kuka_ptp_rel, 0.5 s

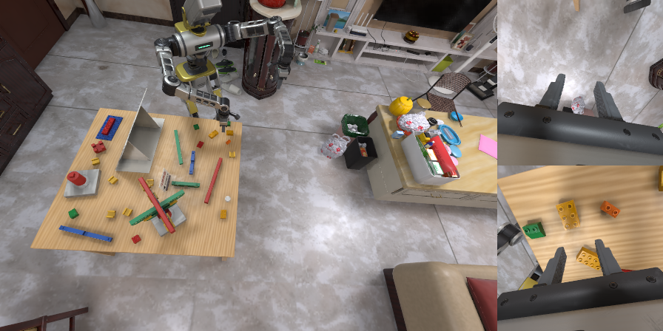R joints 91 19 -109 79 -85 71 2, 491 -77 83, -1 0 -100, 84 -55 -1, 48. L joints 121 40 -113 72 112 -95 89, 520 279 328, 0 0 -100, -87 50 0, 47. Torso joints 373. Base. Camera 1235 -517 1174, -34 34 -88, 54 83 12

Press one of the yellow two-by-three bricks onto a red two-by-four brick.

R: PTP_REL {A1 -2.82, A2 -6.43, A3 -0.03, A4 -7.71, A5 0.04, A6 -0.64, A7 -3.07}
